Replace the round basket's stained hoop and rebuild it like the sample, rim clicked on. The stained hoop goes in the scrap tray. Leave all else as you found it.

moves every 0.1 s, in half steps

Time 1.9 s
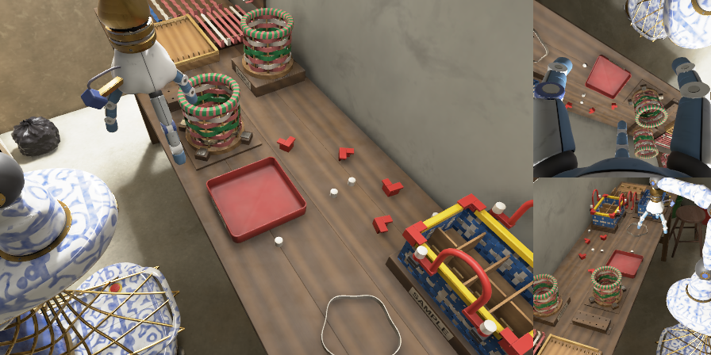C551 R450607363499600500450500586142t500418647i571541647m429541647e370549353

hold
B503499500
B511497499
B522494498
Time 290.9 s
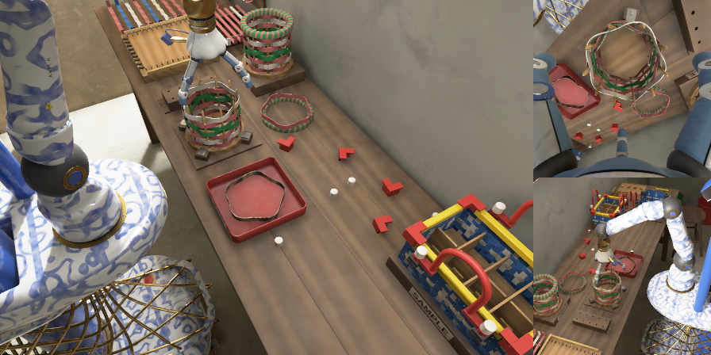C551 R458645442499600499560501580142t500404638i585549636m417548638e409552384

hold
hold
hold
R519500509500494500500
R540500518500488500500
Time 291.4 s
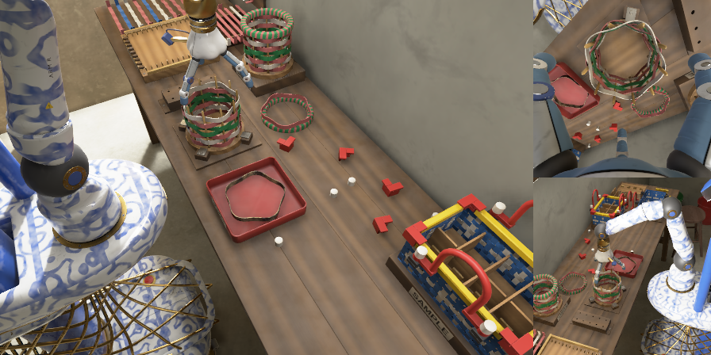C551 R459645443499600499559501581142t500404638i583548638m417548638e410553385

R564500529500480500500
R582500537500476500500
R591500542500474500500
R593500543501472499500
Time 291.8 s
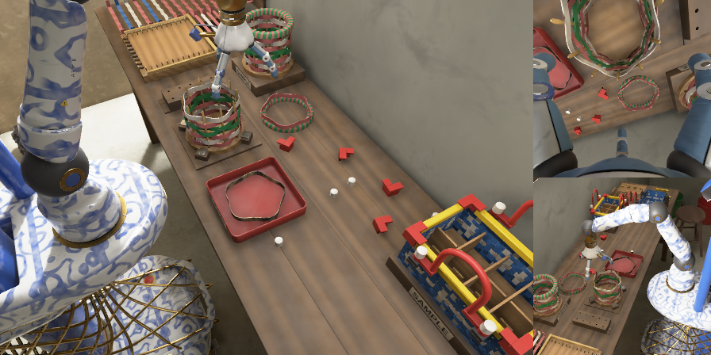C551 R476645450498600499544502590142t500404638i583548638m417548638e422560396

R591500542501470499500
R591502542500470497500
R594508542500472497500
R587518540501474499500
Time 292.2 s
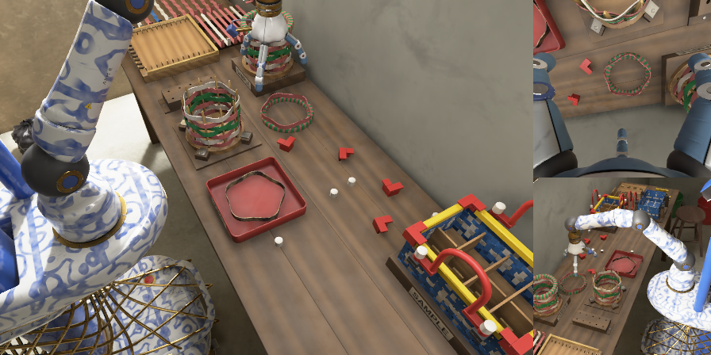C551 R494645459498600498525502597142t500404638i583548638m417548638e437574406

R564548529501482499500
R539578519503488497500
R518592511
R506594503e505522514
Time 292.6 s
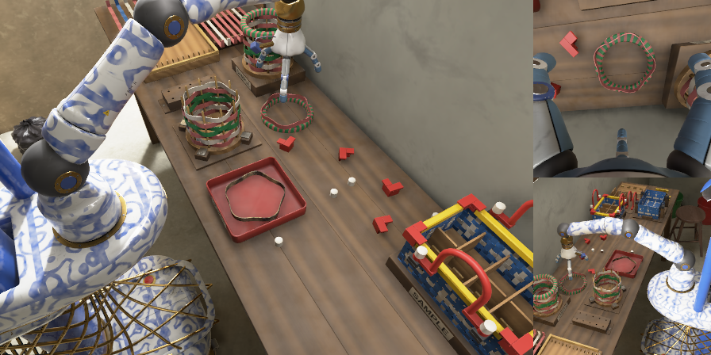C551 R506661464499600499512501599142t500404638i583548638m417548638e447587411

R500574500e501514513
R500546500
R500522500
R500508500500500500500
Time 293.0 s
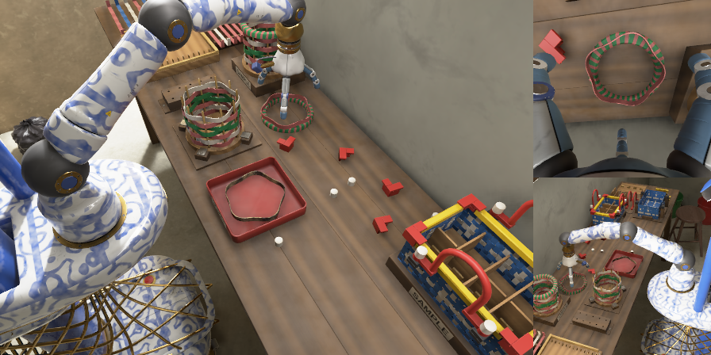C551 R506673464499600499513501599142t500404638i583548638m417548638e447590413

hold
hold
R499516499500498500500
R499534499
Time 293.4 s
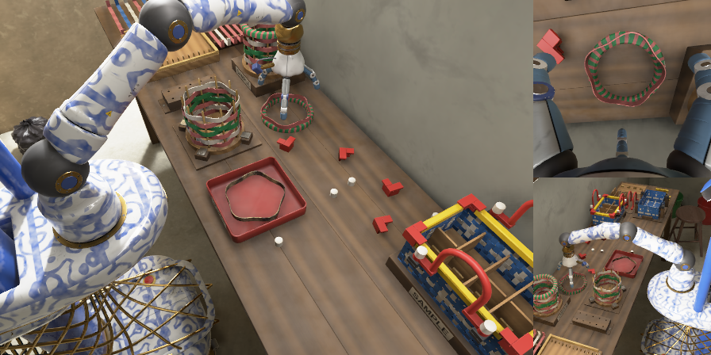C551 R506674464499600499512501599142t500404638i583548638m417548638e447590413

R500544500
R500546500
R499538499
R500524500
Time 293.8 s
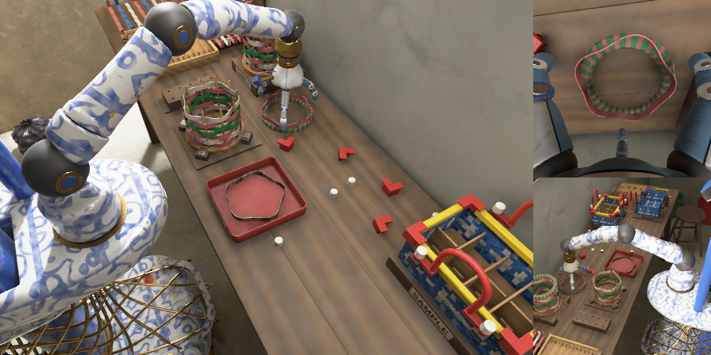C551 R506684464499600499512501599142t500404638i583548638m417548638e448594415

R500510500
hold
hold
Rt500502502i499499502m502499502
Rt500507505i494496505m507496505
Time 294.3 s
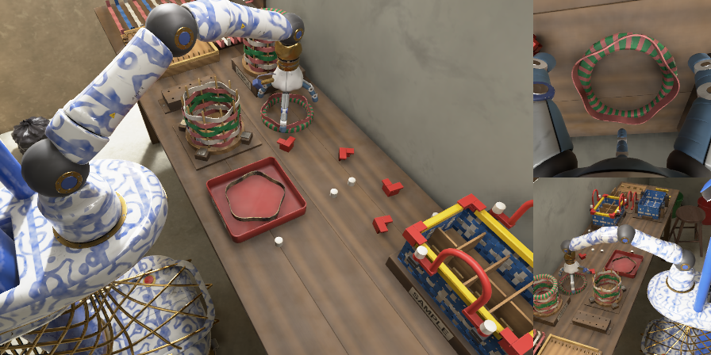C551 R506685464499600499512501599142t500404638i583548638m417548638e449594415

Rt500511507i491494507m510494507
Rt500512507i489493507m510494507
Rt500510505i490494505m509495505
Rt500507503i491495503m509495503
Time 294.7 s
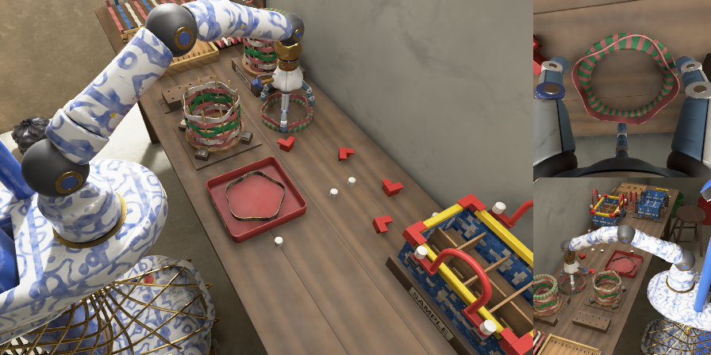C551 R506685464499600499512501599142t500417646i572542645m428542645e449594415

Rt500506501i492495502m509495501
Rt500505500i490494501m511494500
Rt500500499i494497502m505497502
Rt500506502i483491505m515491505
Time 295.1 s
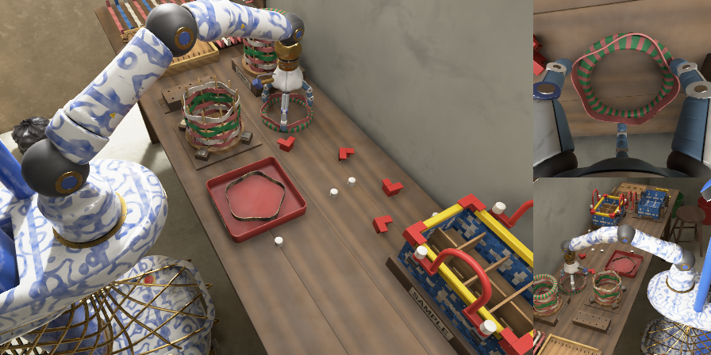C551 R506685464499600499512501599141t500420646i568538645m433538645e449594415

Rt500515505i472486505m526486506
Rt500519505i469484504m531484505
R500500500i470485504
Rm530486504
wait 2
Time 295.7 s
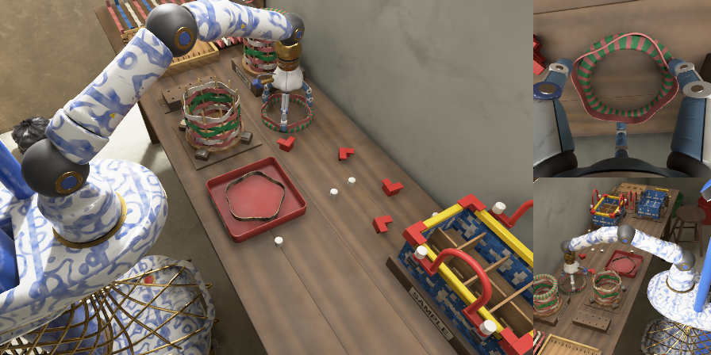C551 R506685464499600499512501599138t500420647i567537647m434536647e449594415

R500484500
R500464500
R500436500
R500412500
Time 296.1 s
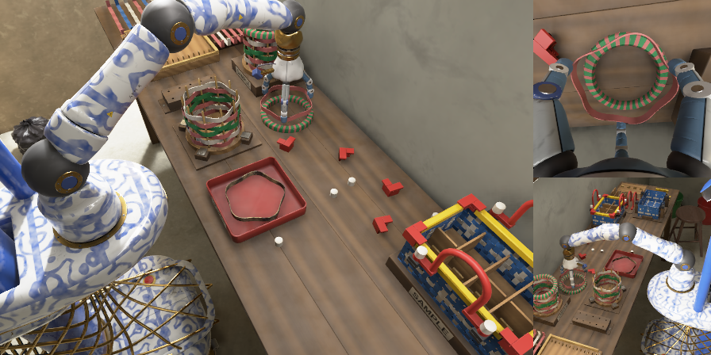C551 R506675464499600499512501599138t500421647i567537647m434536647e448591414

R499400499
R497396497
R486398494
R470408487
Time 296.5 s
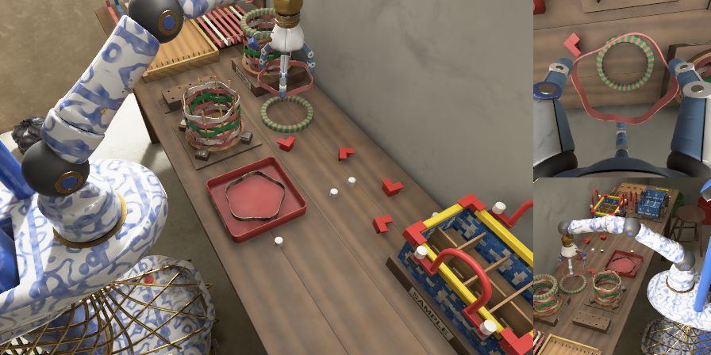C551 R504652463499600499512501599138t500421647i567537647m434536647e444584410

R440440476
R415472466
R403490461
R402498460
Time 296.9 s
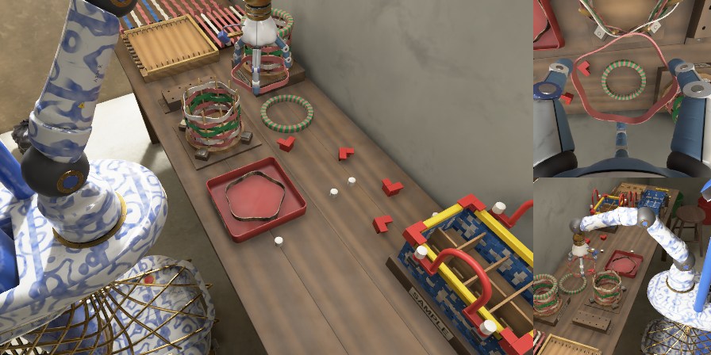C551 R486646456500600499512501599138t500421647i567537647m434536647e431567402

R400500458
R400500458
R402500460
R407500463
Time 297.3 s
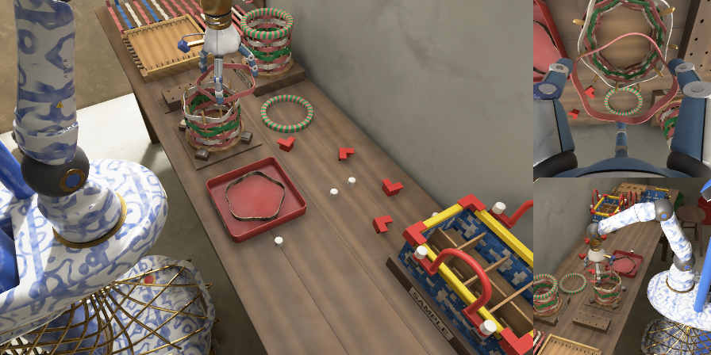C551 R464646446500600499512501599138t500421647i567537647m434536647e416556390

R428500471
R452500479t500519504i471484504m530487504
R475502490
hold
